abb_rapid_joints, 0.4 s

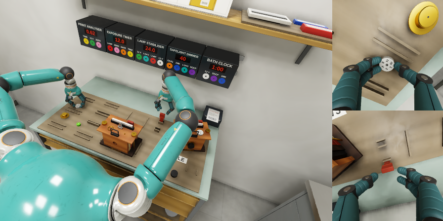R joints 130 48 -94 60 111 -90 -38, 639 -155 120, 0 0 -100, 25 97 0, 42, tips 0 -30 145, 12 29 146, -12 29 146. L joints 108 89 -84 94 -78 80 146, 531 387 26, 2 -2 -100, -46 89 -3, 26, tips 0 22 145, 12 -22 146, -12 -21 146. Torso joints 379. Base. Camera -101 -327 823, 72 15 -68, 32 -94 13
T_ROB_R: MoveAbsJ [130.3,48.4,-93.5,59.5,111.0,-90.5,-38.1], vmax, fine, tool0;
T_ROB_R: g_MoveTo 41.6;
T_ROB_R: Set_thumb [0.0,-29.7,145.2];
T_ROB_R: Set_index [11.5,29.4,146.5];
T_ROB_R: Set_middle [-11.5,28.6,146.2];
T_ROB_L: MoveAbsJ [108.4,89.2,-84.3,93.7,-77.9,79.9,145.6], vmax, fine, tool0;
T_ROB_L: g_MoveTo 26.0;
T_ROB_L: Set_thumb [0.0,21.8,145.0];
T_ROB_L: Set_index [11.5,-21.5,146.2];
T_ROB_L: Set_middle [-11.5,-21.2,146.0];
Set_torso [379.0];
Set_base [0.0,0.0,0.0];

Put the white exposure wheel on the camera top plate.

T_ROB_R: MoveAbsJ [130.3,48.4,-93.5,59.5,111.1,-90.5,-38.1], vmax, fine, tool0;
T_ROB_R: g_MoveTo 41.7;
T_ROB_R: Set_thumb [0.0,-30.1,145.1];
T_ROB_R: Set_index [11.5,29.5,146.5];
T_ROB_R: Set_middle [-11.5,28.9,146.3];
T_ROB_L: MoveAbsJ [115.2,88.8,-84.1,98.6,-75.8,85.5,144.8], vmax, fine, tool0;
T_ROB_L: g_MoveTo 11.3;
T_ROB_L: Set_thumb [0.0,11.4,141.4];
T_ROB_L: Set_index [11.5,-12.8,143.6];
T_ROB_L: Set_middle [-11.5,-12.6,143.4];
